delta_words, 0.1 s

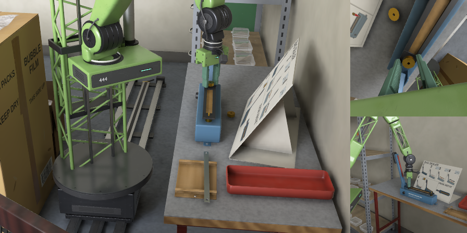R 141 671 1532, 0 100 0, -79 0 -61, 36. Base. Camera 757, 1 46 89, 100 -2 0

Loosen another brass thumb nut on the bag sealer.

R right 0 cw 4 B500500500
